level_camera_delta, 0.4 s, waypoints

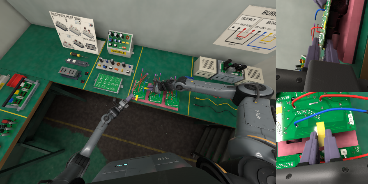R 93 751 279, -65 74 16, 24 0 97, 15. L -51 761 218, 69 0 72, 0 100 0, 14. Base. Camera 817, 0 95 31, 100 0 0

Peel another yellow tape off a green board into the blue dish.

R500499500499500495486 L500500500500502500486 B500500500
